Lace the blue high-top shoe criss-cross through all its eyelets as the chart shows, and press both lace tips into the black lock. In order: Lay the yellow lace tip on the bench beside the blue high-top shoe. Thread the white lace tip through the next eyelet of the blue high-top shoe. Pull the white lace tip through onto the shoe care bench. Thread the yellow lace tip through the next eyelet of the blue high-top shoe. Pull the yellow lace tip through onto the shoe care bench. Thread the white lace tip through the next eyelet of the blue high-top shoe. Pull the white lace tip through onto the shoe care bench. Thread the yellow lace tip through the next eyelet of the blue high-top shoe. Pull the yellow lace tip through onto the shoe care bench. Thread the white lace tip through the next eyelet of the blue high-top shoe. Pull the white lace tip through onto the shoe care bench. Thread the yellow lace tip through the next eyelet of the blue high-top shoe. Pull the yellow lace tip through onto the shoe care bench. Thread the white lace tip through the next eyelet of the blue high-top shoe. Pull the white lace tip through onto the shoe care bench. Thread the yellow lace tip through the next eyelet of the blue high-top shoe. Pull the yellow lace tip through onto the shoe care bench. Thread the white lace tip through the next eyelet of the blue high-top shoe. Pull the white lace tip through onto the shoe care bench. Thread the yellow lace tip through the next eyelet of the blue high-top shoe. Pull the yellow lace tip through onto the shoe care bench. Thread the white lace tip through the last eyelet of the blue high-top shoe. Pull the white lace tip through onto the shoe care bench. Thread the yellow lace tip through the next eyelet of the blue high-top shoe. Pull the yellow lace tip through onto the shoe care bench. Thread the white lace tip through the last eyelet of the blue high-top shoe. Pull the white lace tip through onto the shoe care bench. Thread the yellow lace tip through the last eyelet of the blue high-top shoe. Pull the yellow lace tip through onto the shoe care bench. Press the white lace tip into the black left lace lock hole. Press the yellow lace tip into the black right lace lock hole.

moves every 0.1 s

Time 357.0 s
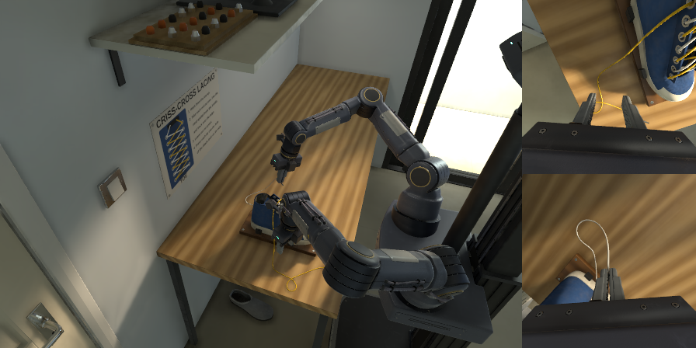C540 R522730504479598499588520543003e605660537 L522735426491599511575500566042e548651349

R506484486498518504500e504486495 L492494507509514509500
R505484485498519504500e504484494 L491494508510514509500
R506484485497519504500e504484493 L491495508510515509500
R506484485498518504500e503484492 L492494509510515509500
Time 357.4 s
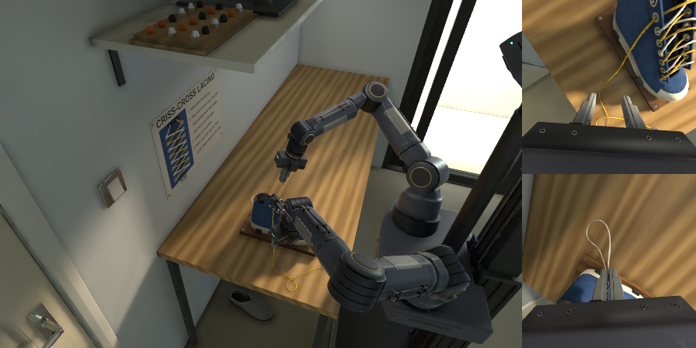C540 R524724498473596502595526518003e607653535 L518733430483595527587502550042e550653343

R506484485498518504500e502485491 L492494508509514509500
R506484485498519504500 L492494508509514509500
R506484486497518504500 L493494509510515509500
R506485486497518504500 L493493509510515509500
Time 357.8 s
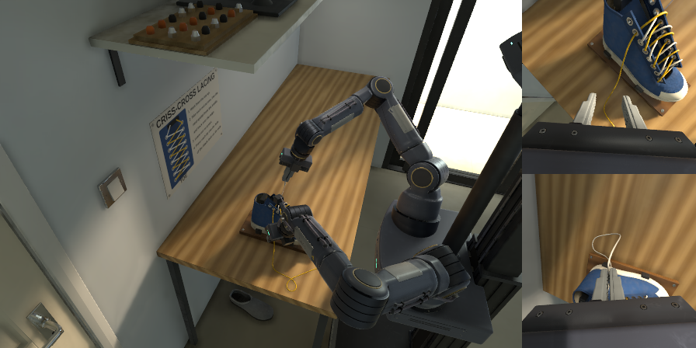C540 R526718492469595507595532492003e609646531 L515730433479587544595507531042e551657337

R505485486498518504500 L493493508509514509500
R504487484498517503500 L493493508509514509500
R500490482498514503500e491494489 L494494508509514509500
R495496477499510502500e483501488 L493494508510514509500e497532485
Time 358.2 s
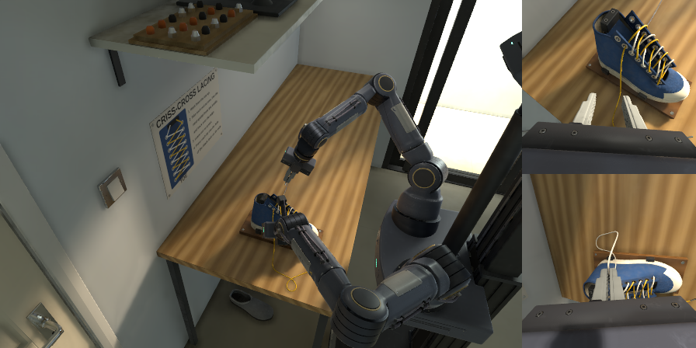C540 R527713485467594511589535470003e608641526 L512728437479578559598517513042e551665331

R490503474500506501500 L493494508510514509500
R484507471500503501500 L494493508510515509500
R483509472 L494492508509514509500
R484510476 L495493508509514509500
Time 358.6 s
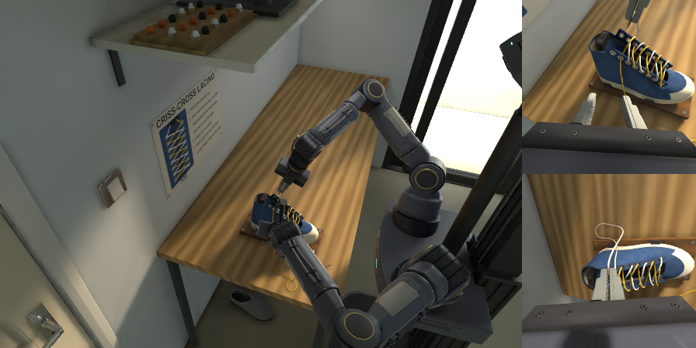C540 R520716474467593513587536467003e597644519 L509725440484567573596528496042e550679326

R488508481 L495493508509514509500
R492505488e486509493 L495493508510515509500
R496502494 L495493508509515509500
L495493508510515509500
